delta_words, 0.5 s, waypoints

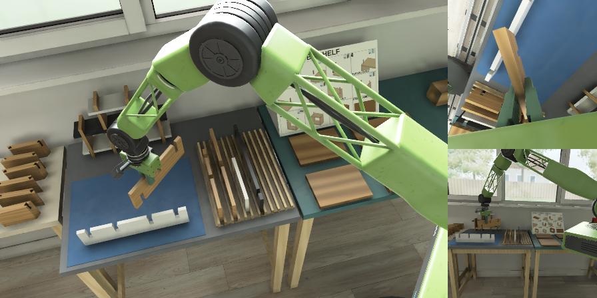R -296 936 670, 0 100 0, -86 0 51, 11. Base. Camera 1099, -5 76 65, 100 7 0

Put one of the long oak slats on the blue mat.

R left 109 down 7 near 46 ccw 37 close 11 B500500500
